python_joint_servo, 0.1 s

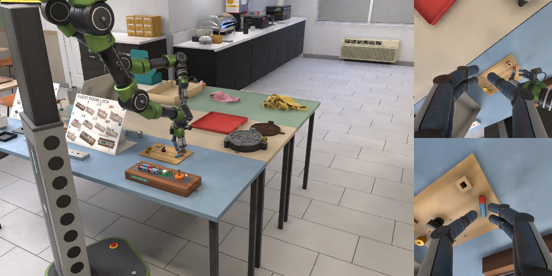R joints -14 18 52 43 -65 88, 527 -38 53, 0 0 -100, -3 -100 0, 18, tips 0 -18 145, 12 17 147, -12 17 147. L joints -4 39 52 40 -100 80, 670 109 259, 0 -1 -100, -32 -95 0, 15, tips 0 16 145, 12 -16 147, -12 -15 146. Torso joints 817. Base. Camera -400 -1577 902, 54 74 -40, 80 -59 -2
right.servo_j([-0.246, 0.307, 0.904, 0.758, -1.126, 1.533])
right.gripper.move(0.018)
right.move_thumb(0.000, -0.018, 0.145)
right.move_index(0.012, 0.017, 0.147)
right.move_middle(-0.012, 0.017, 0.147)
left.servo_j([-0.072, 0.684, 0.915, 0.690, -1.748, 1.392])
left.gripper.move(0.015)
left.move_thumb(0.000, 0.016, 0.145)
left.move_index(0.012, -0.016, 0.147)
left.move_middle(-0.012, -0.015, 0.146)
torso.move(0.817)
base.move(0.000, 0.000, 0.000)

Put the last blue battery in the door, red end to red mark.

right.servo_j([-0.245, 0.353, 0.770, 0.790, -1.065, 1.459])
right.gripper.move(0.019)
left.gripper.move(0.014)
left.move_index(0.012, -0.015, 0.146)
